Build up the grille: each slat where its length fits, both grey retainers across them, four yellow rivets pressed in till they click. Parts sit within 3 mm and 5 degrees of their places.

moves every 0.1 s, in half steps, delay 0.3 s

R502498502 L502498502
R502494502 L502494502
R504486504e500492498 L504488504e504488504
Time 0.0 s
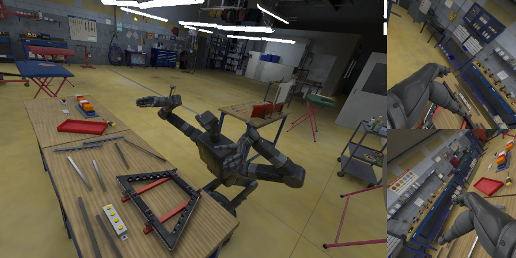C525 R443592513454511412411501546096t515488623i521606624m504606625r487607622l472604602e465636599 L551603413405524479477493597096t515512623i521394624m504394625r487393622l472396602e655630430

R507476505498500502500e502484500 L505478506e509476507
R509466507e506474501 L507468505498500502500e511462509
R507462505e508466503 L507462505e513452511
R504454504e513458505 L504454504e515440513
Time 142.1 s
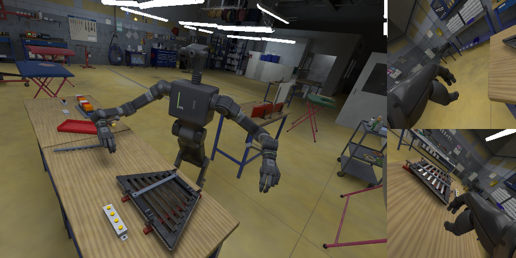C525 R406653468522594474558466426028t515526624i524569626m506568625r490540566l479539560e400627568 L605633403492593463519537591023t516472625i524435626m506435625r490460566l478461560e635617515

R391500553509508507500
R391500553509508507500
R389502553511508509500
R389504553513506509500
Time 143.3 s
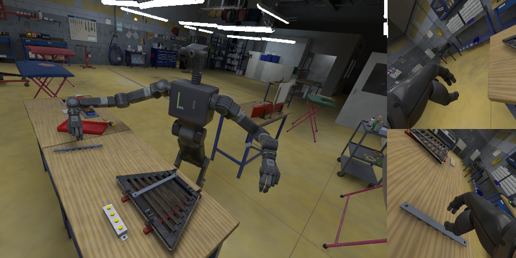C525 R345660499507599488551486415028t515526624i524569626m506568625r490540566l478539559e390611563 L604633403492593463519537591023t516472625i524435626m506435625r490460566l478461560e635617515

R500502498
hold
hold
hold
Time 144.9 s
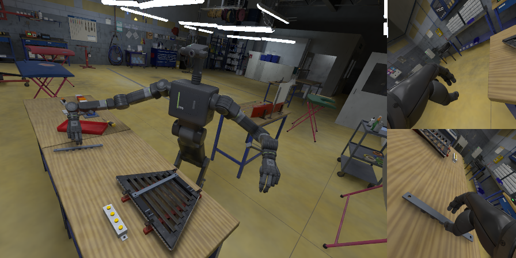C525 R343669500506599490550488415030t515524624i524569626m506570625r490540566l478539559e391612559 L604633403492593463519537591023t516472625i524435626m506435625r490460566l478461560e635617515

R500512500
R500504500
hold
hold
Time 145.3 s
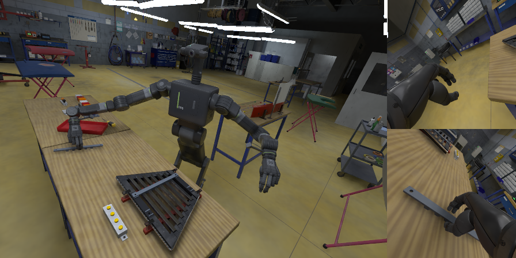C525 R344676499506599489550488414031t515524624i524570626m506570625r490540566l478539559e392613556 L604633403492593463519537591023t516472625i524435626m506435625r490460566l478461560e635617515

Rt499503501i498498500m499497500
Rt500503501m499497501
Rt500504501m499497501
Rt501506500i500498500m499497500
Rt501507500i500498501m499496500
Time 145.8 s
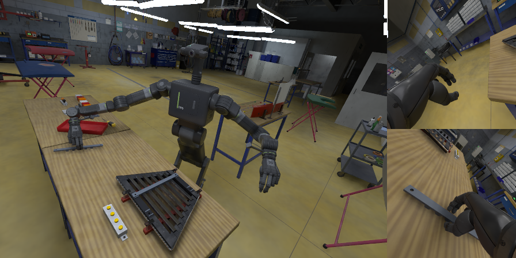C525 R344677499506599490550488414030t515524624i523569626m506570625r490540566l478539559e392614555 L604633403492593463519537591023t516472625i524435626m506435625r490460566l478461560e635617515

Rt501507499i500498500m499496499
Rt501507499i500498500m499496499
Rt501510498i500497500m499496499
Rt500510498m499496499
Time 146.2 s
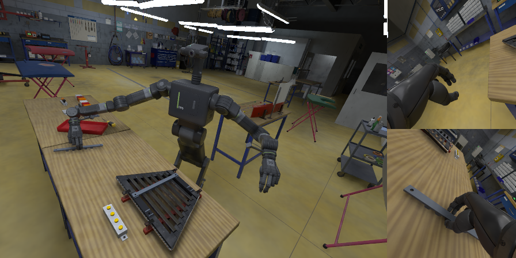C525 R344677499506599490550488414020t515531625i522566626m504565626r490540566l478539559e392614555 L604633403492593463519537591023t516472625i524435626m506435625r490460566l478461560e635617515

Rt499510498
Rt498510497m500495498
hold
hold
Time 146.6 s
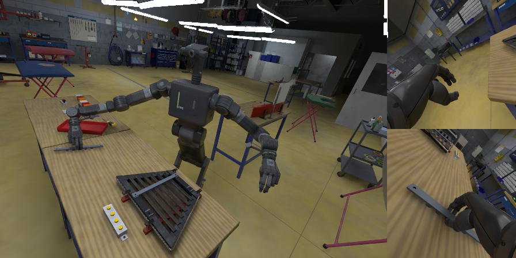C525 R344677500506599490550488414017t516534625i522567627m503565626r490540566l478539559e392614555 L604633403492593463519537591023t516472625i524435626m506435625r490460566l478461560e635617515

R500486498
R500468498
R498442500
R500424500
